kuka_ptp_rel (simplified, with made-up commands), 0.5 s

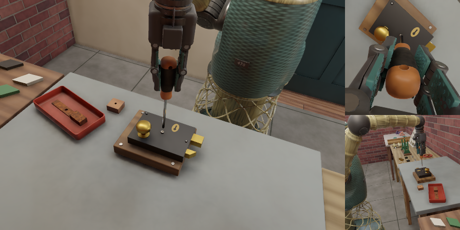R joints 145 21 49 90 -39 -80 14, 728 -56 227, 0 1 -100, -53 85 0, 30. Torso joints 433. Camera 1107 143 540, -65 -30 -70, -49 87 8

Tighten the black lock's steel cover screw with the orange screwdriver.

PTP_REL {A1 -7.78, A2 4.67, A3 12.11, A4 -0.37, A5 -9.12, A6 -6.74, A7 -54.43}
GRIP(0.0)
